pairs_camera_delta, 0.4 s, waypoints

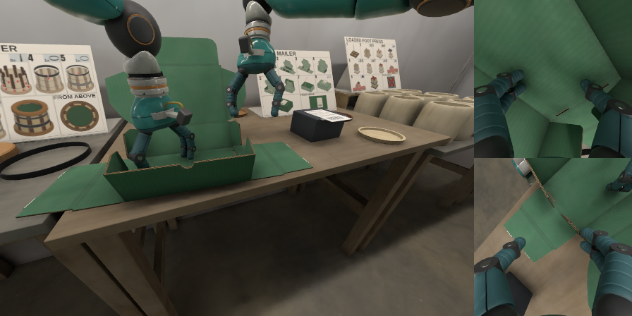R 41 -119 393, -3 98 21, -93 -10 35, 86, tips 0 -52 146, 12 50 147, -12 51 147. L -153 11 360, 0 85 52, -51 45 -74, 85, tips 0 52 145, 12 -51 146, -12 -50 146. Base. Head -15 31. Camera 994, 0 -86 -52

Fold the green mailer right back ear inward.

R: position x=+8 y=+32 z=-3 rotation rx=+10.4 ry=-0.6 rz=+1.8 grip=+1 thumb thumb_x=+0 thumb_y=+1 thumb_z=+0 index index_x=+0 index_y=+0 index_z=+0 | L: position x=+0 y=+9 z=+4 rotation rx=-0.1 ry=+0.0 rz=+0.0 grip=-15 thumb thumb_x=+0 thumb_y=-5 thumb_z=+1 index index_x=+0 index_y=+1 index_z=+0 middle middle_x=+0 middle_y=+0 middle_z=+1 | base forward=+0 left=+0 turn_left=+0.0 | head pan=+0.1 tilt=+0.0
